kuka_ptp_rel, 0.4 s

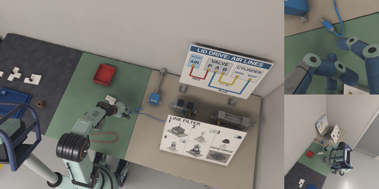R joints -3 -3 133 109 -32 111, 407 -100 73, 42 -47 -78, -53 57 -63, 27, tips 0 29 103, 15 9 147, -15 9 147. Torso joints 154. Base. Camera 1 -309 1408, 37 11 -92, 28 -96 0

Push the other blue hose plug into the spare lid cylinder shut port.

PTP_REL {A1 4.72, A2 4.07, A3 -2.96, A4 -2.98, A5 3.76, A6 -0.10}
GRIP(26.3)
